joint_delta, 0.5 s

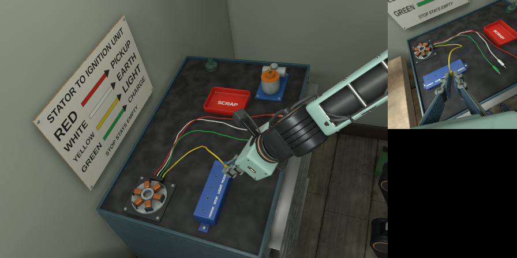R joints -79 38 -37 95 -17 36 72, 508 387 1070, 58 -11 -81, -14 -99 3, 9. Torso joints 424. Camera 264 782 1742, 43 -53 -74, -88 -43 -20

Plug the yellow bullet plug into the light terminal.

R343690332496420414744491
